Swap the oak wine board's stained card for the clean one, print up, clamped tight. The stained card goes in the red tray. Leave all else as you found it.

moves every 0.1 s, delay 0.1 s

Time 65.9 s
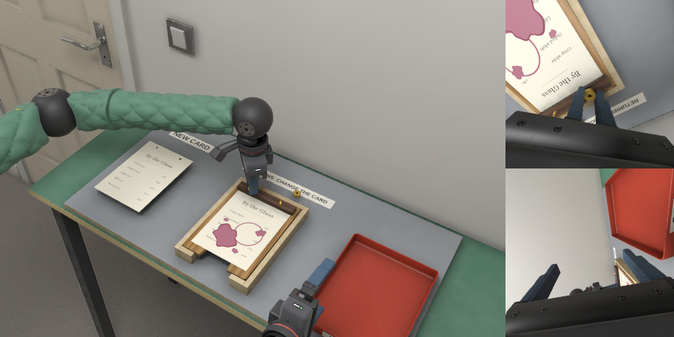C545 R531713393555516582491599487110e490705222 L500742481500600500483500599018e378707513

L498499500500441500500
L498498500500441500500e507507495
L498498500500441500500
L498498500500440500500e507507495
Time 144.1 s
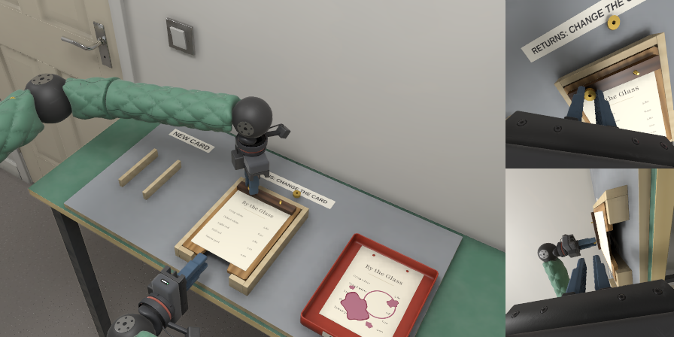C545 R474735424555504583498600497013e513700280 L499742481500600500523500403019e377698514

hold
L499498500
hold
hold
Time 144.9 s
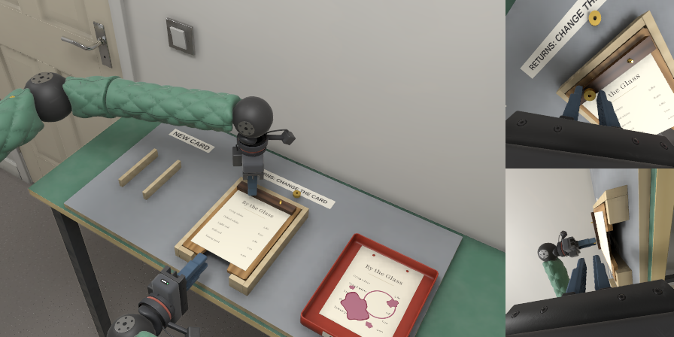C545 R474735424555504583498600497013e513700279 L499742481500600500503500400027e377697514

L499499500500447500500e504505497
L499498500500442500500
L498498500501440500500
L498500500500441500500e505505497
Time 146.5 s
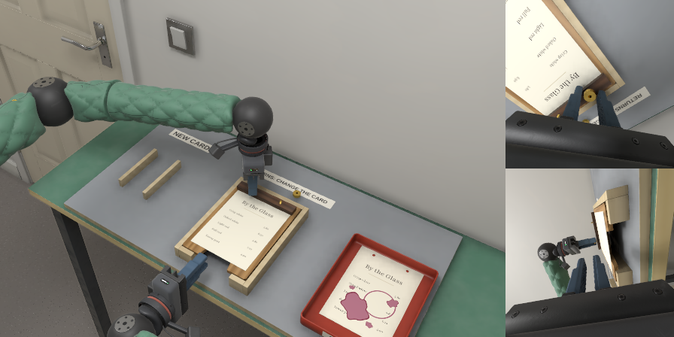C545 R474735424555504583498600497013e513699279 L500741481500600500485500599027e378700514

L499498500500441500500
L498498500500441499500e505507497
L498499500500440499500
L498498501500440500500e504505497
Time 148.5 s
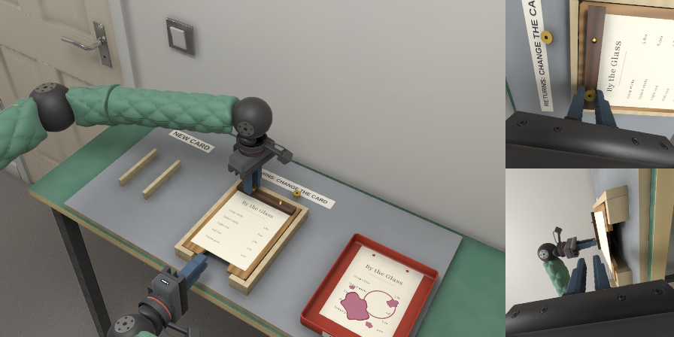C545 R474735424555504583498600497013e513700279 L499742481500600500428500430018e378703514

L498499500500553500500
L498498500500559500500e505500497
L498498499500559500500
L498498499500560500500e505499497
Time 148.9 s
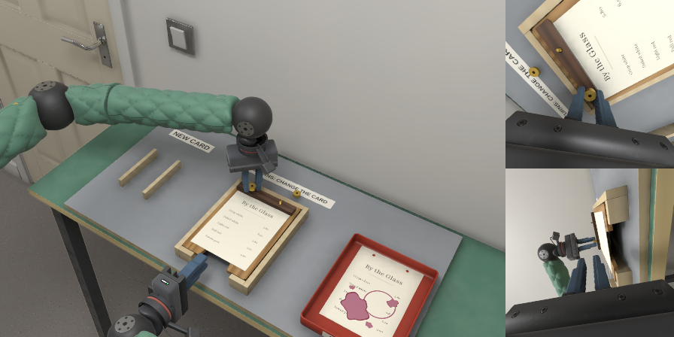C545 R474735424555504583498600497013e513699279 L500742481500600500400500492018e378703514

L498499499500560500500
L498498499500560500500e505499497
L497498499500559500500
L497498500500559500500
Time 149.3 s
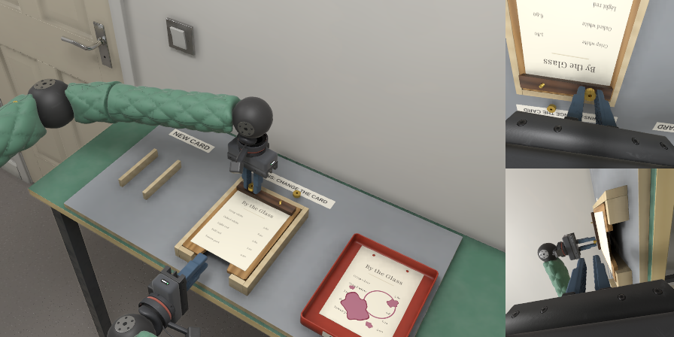C545 R474735424555504583498600497013e513699279 L500742481500600500428500569018e378701514

L497498500500559500500e506498497
L497498500500560500500
L497498500500559500500
L497498500501560500500e507502496
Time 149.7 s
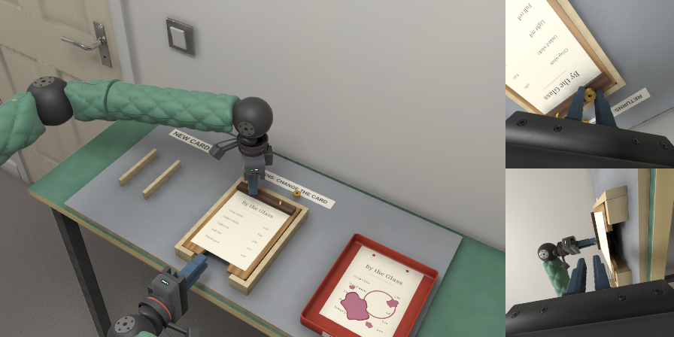C545 R474735424555504583498600497013e513700279 L500742481500600500492500600018e378700514

L497498500501559500500
L497498501501560500500e505499497
L497499501500558500500
L497499501500558500500e505501497
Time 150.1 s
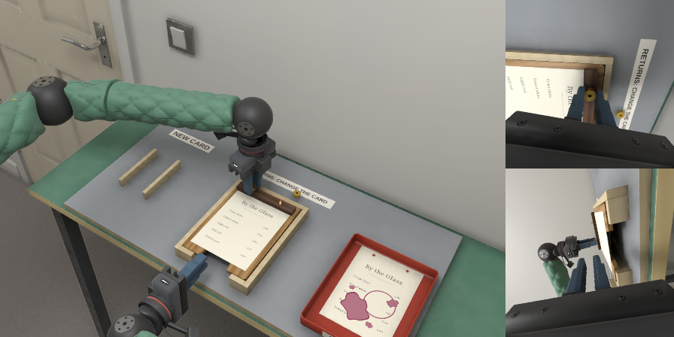C545 R474735424555504583498600497013e513699280 L500742481500600500577500564018e378699514

L498499501500560500500
L498498501500559499500e506499497
L498498501500559499500
L498498501500558499500
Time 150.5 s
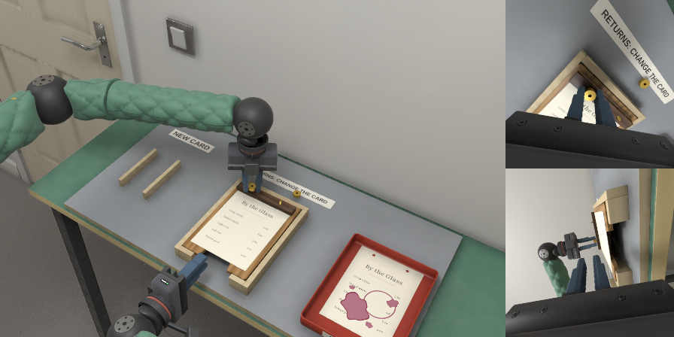C545 R474735424555504583498600497013e513699280 L499742481500600500599500486018e378698514

L498498501501558499500e506500497
L498498501500560499500
L498498501500559499500
L498498501500552500500e505501497
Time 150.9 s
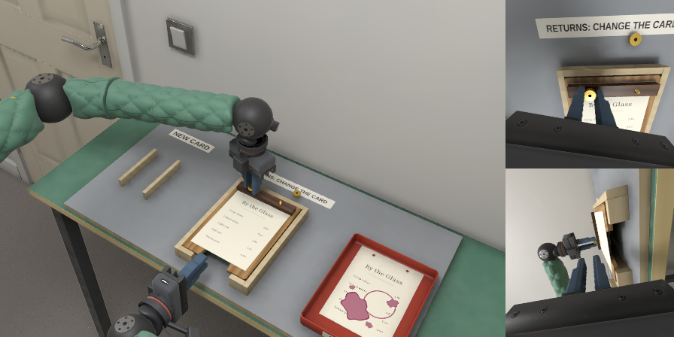C545 R474735424555504583498600497013e513699280 L499742481500600500558500418018e377698514

L499498500500540500510
L499498500500524500509
hold
hold
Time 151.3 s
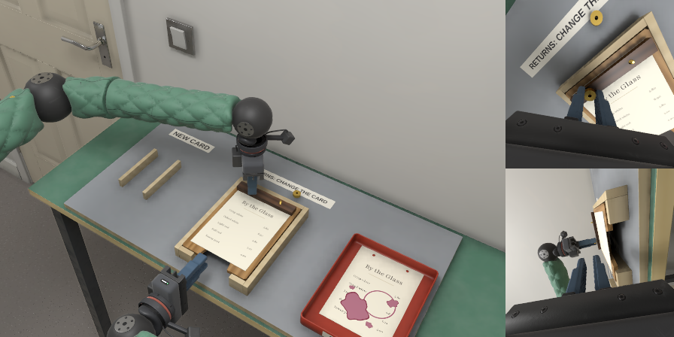C545 R474735424555504583498600497013e513700280 L499742481500600500503500400027e377697514

hold
hold
L498499500500485500500
L498499500500469500500
L498499500500454500500e505503497
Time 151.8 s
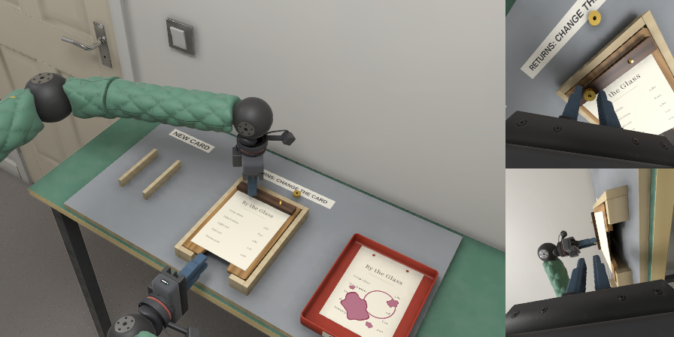C545 R474735424555504583498600497013e513700279 L499742481500600500508500400027e377697514

L499498500500446500500
L499498500500441500500
L499498500500442499500e505506497
L498499500500441500500
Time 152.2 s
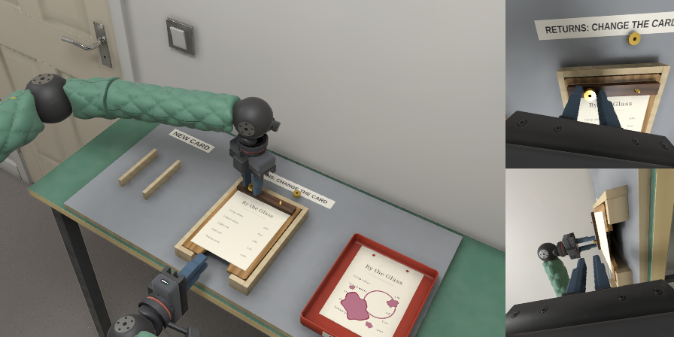C545 R474735424555504583498600497013e513700279 L500742481500600500572500430027e378698514

L498499500500441500500e505502497
L498499500500440500500
L498498501500440500500
L498498500500441500500e507507496
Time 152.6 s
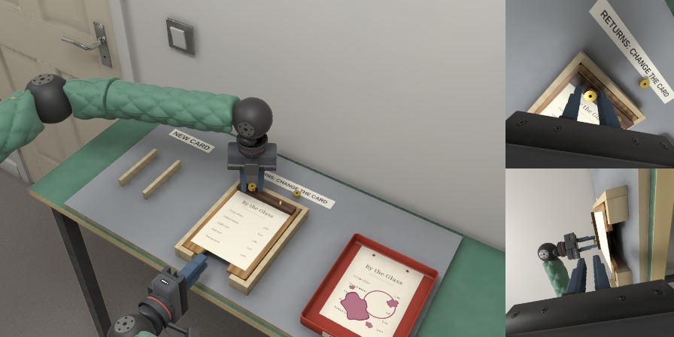C545 R474735424555504583498600497013e513700279 L499742481500600500600500496027e377698514

L499499500500441500500
L499498500500440500500e507503496
L499499500500440500500
L499498500500441500500
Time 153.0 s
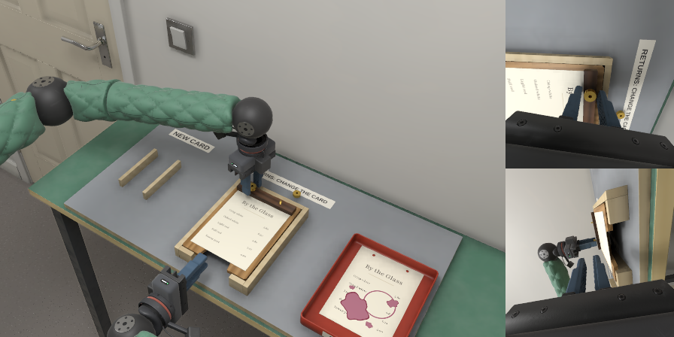C545 R474735424555504583498600497013e513699279 L499742481500600500562500578027e378700514

L498499500500441500500e504506497
L498498500500441500500
L498498500500441500500e505503497
L499499500500442500500
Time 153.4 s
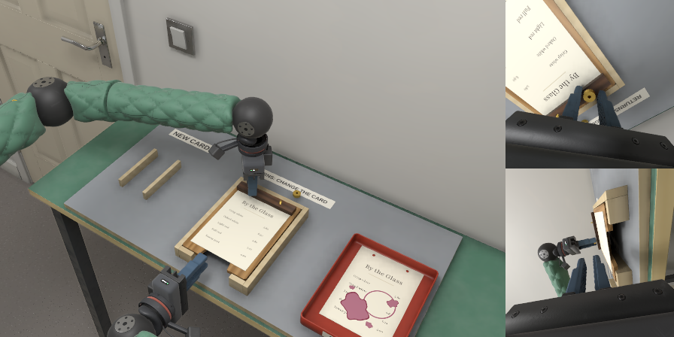C545 R474735424555504583498600497013e513699280 L499742481500600500483500599027e378700514

L499498501500440499500
L499498500500441499500e505503497
L498499500500441500500
L498498500500440500500
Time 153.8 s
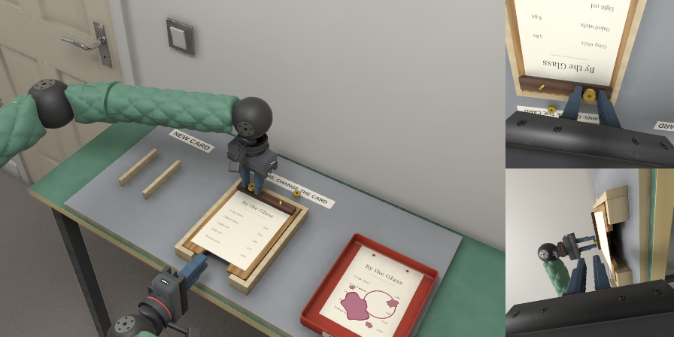C545 R474735424555504583498600497013e513700279 L499742481500600500416500555027e378701514

L498499499500442500500e506509496
L499499500500442500500
L499499500500442500500e504503497
L498499500500448500500
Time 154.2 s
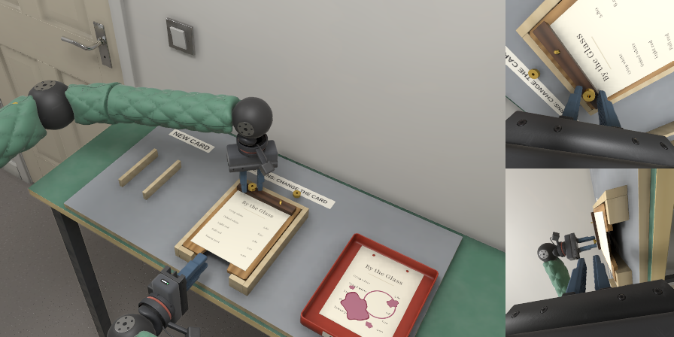C545 R474735424555504583498600497013e513699279 L499742481500600500401500485027e378703514

L498497500500459500500
L498499500500476500500
hold
hold
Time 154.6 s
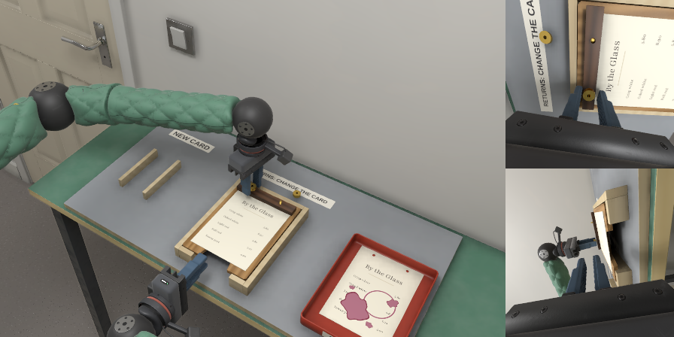C545 R474735424555504583498600497013e513700279 L499742481499600500433500426027e378703513

L499498500500500499473
hold
hold
hold
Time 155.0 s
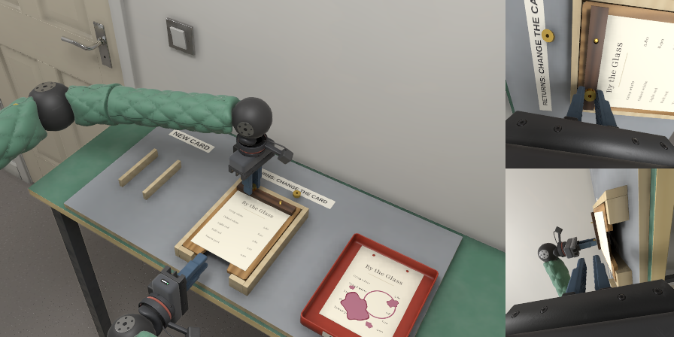C545 R474735424555504583498600497013e513700279 L499742481500600500434500425019e378704514

L498498500500503500500
L498498500500515500500
L498498500500530500500
L498498500500545500500e505500497
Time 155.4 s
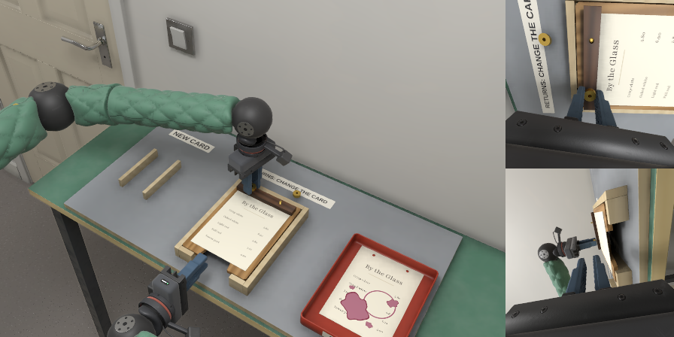C545 R474735424555504583498600497013e513700279 L499742481500600500425500434019e378704514

L498498500500553500500
L498498500500558500500e506496497
L498498500500559500500
L498498500500561500500
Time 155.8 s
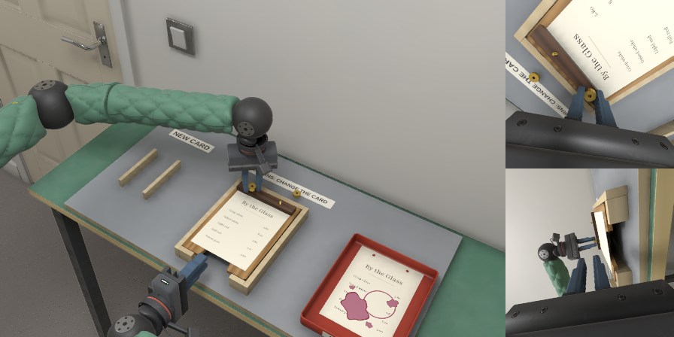C545 R474735424555504583498600497013e513700279 L500742481500600500400500492019e378702514

L498498500500560500500e504502497
L498498500500559500500
L498498500500560500500e505497497
L498498500500559500500
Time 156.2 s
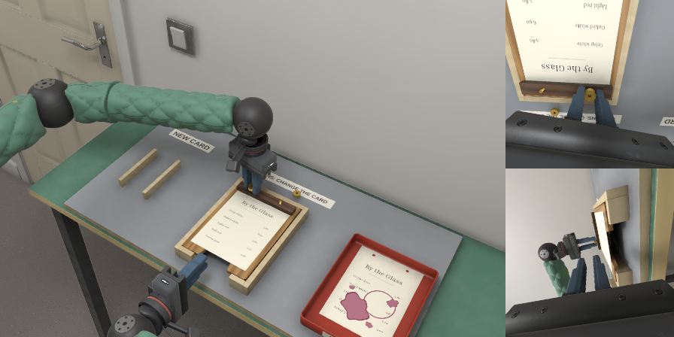C545 R474735424555504583498600497013e513699279 L500742481500600500428500569019e378701514

L498498500500560500500
L497498500500561500500e505502497
L497498500500561500500
L497498500500560500500e505500497
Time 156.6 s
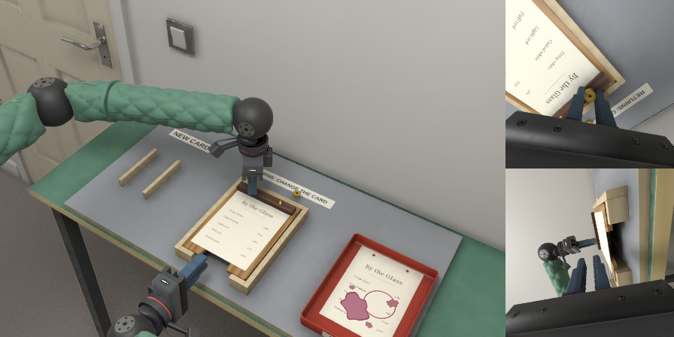C545 R474735424555504583498600497013e513699279 L500742481500600500502500600019e378700514

L497498500500559500500
L497498501500559500500e506499497
L498498501500559500500
L498498501500559500500
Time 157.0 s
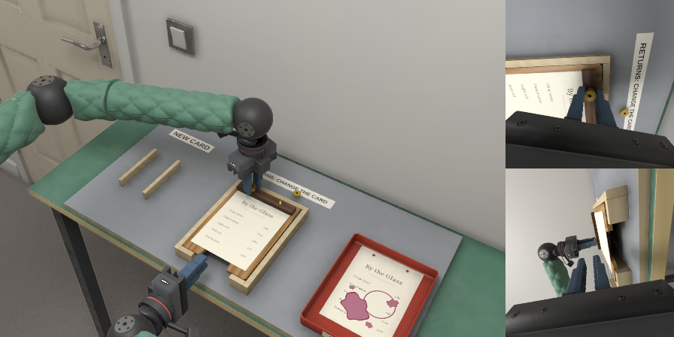C545 R474735424555504583498600497013e513699280 L500742481500600500576500565019e378699514

L498498501500559500500e504502497
L498498501500559500500
L498498501500559500500e505499497
L498498501500559500500
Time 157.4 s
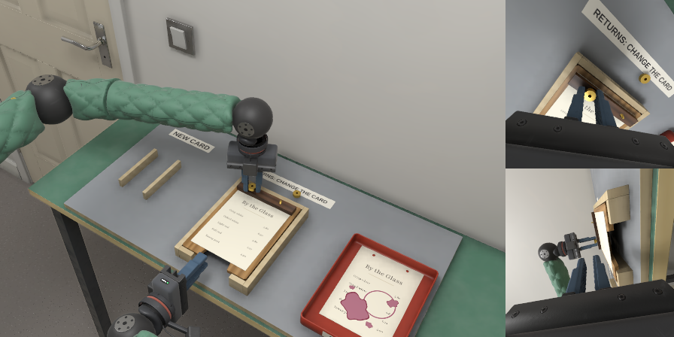C545 R474735424555504583498600497013e513699280 L500742481500600500597500476019e377699514

L498498501500559500500
L498498501500559500500e505500497
L498498500500558500500
L498498500500550500500
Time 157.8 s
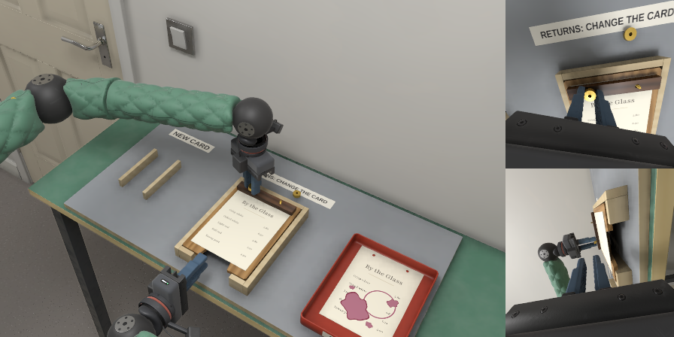C545 R474735424555504583498600497013e513700279 L499742481500600500548500412019e377698514

L498498500500541500510
L498498500500525500508e505500497
hold
hold
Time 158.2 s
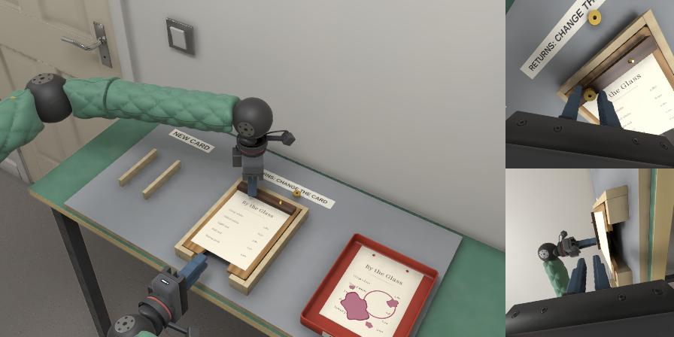C545 R474735424555504583498600497013e513700279 L499742481500600500501500400028e377698514

hold
hold
hold
L499498500500485500500
L499498500500469500500
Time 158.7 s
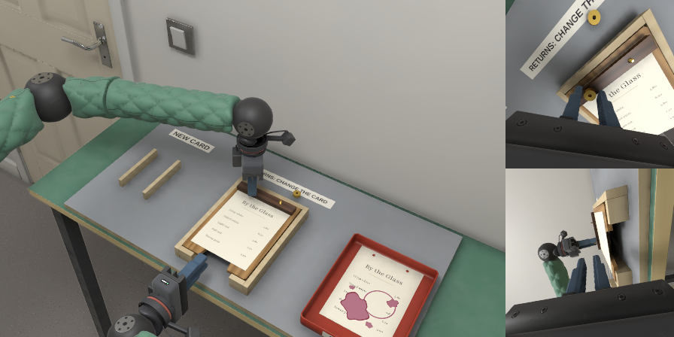C545 R474735424555504583498600497013e513700279 L499742481500600500502500400027e377697514

L498498500500454499500
L498499500500447499500e503504498
L498499500500443500500
L499499500500442500500
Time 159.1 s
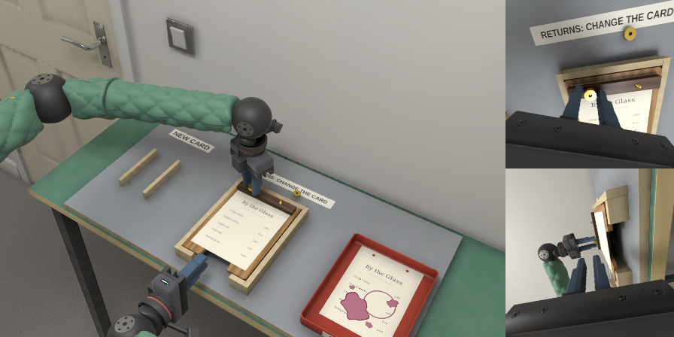C545 R474735424555504583498600497013e513700279 L499742481500600500563500423027e377698514

L499499500500440500500e507506496
L499499500500441500500
L498498500500441500500e505501497
L498499500500441500500
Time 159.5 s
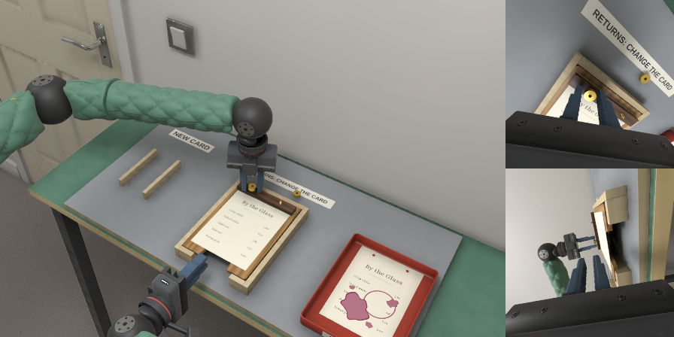C545 R474735424555504583498600497013e513700279 L500742481500600500600500495027e377699514

L498498501500440500500
L499499500500441500500e506507496
L499498500500441500500
L499498500500442500500e504503497
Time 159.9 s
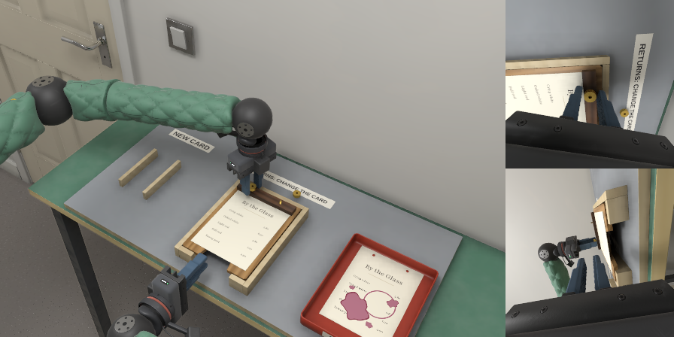C545 R474735424555504583498600497013e513699279 L499742481500600500570500572027e377700514

L498499500499441500500
L498498500500442500500
L498498500500442500500e504505497
L499498500500442500500
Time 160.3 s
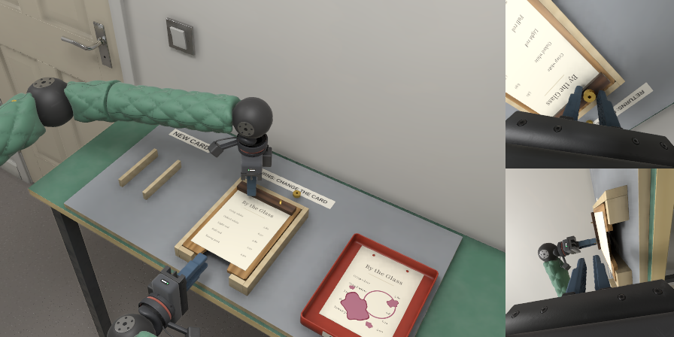C545 R474735424555504583498600497013e513700279 L499742481500600500494500600027e378701514

L499498500500441500500e504503497
L499500499500441500500
L499498500500441500500
L498498500500440500500e504506497
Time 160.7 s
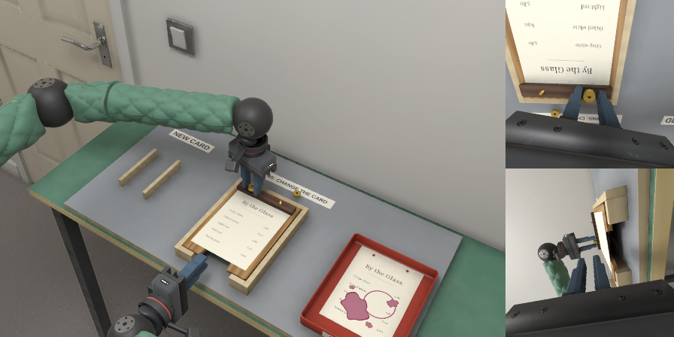C545 R474735424555504583498600497013e513700279 L499742481500600500422500562027e378701514

L498498500500442500500
L498499500500441500500
L499499500500442500500e504505497
L499499501500442500500
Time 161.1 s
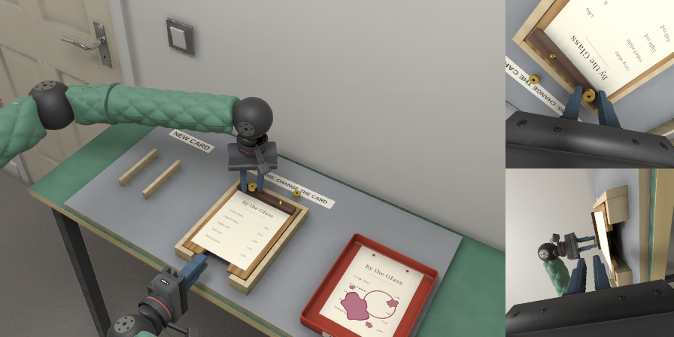C545 R474735424555504583498600497013e513699279 L499742481499600500401499484027e378703514

L499498501501449500500
L498498500500458500500
L498499499500476499500
L498498500500491499500
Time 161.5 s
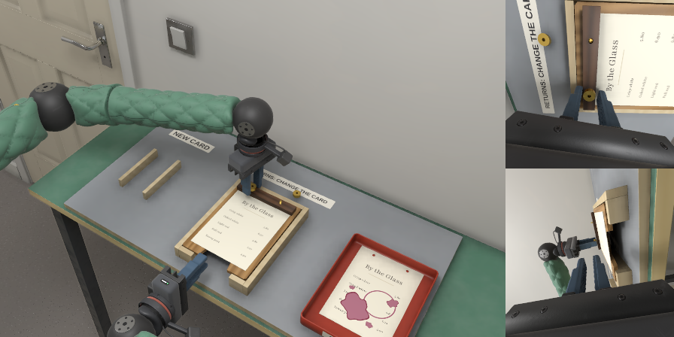C545 R474735424555504583498600497013e513700279 L499742481499600500428500430027e378704513

hold
L499498500500500500473
hold
hold
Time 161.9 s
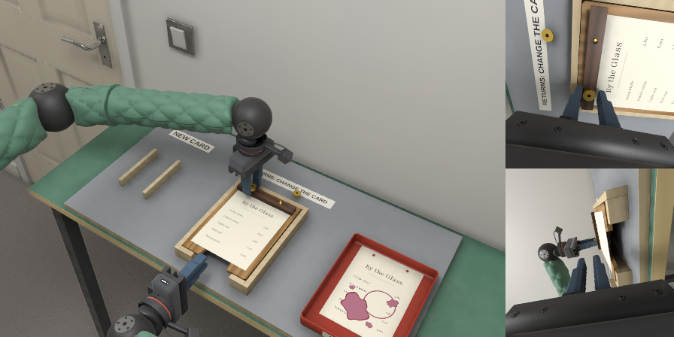C545 R474735424555504583498600497013e513700279 L499742481500600500435500424019e378704514

hold
L498498500500503500500
L498498500500515500500e505499497
L498498500500530500500
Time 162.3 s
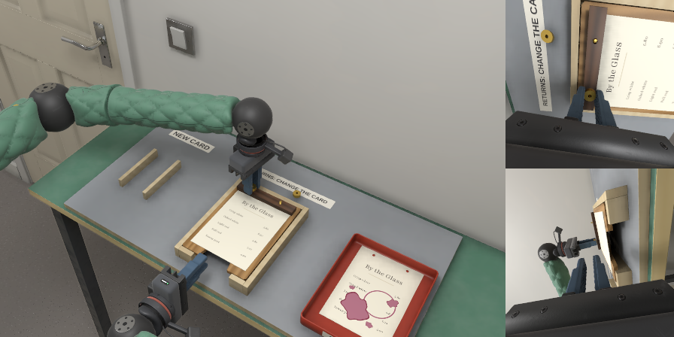C545 R474735424555504583498600497013e513700279 L499742481500600500432500427018e378704514

L498498500500545500500
L498499500500554500500e505500497
L498498500500558500500
L498498500500558500500e505499497
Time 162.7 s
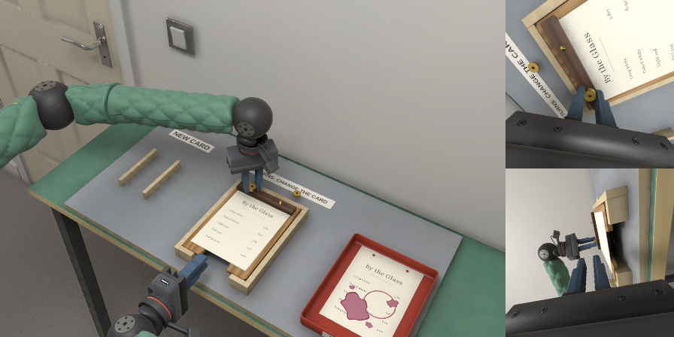C545 R474735424555504583498600497013e513699279 L499742481500600500404500473018e378703514

L498498500500560500500
L498498500500560500500e505500497
L498498500500559500500
L498498500500560500500e505499497
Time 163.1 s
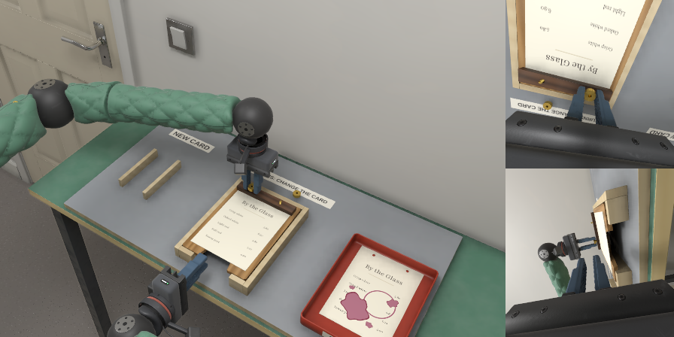C545 R474735424555504583498600497013e513699279 L500742481500600500415500552018e378702514

L498498500500558500500
L498498500500559500500
L498498500500559500500e505499497
L498498500500559500500
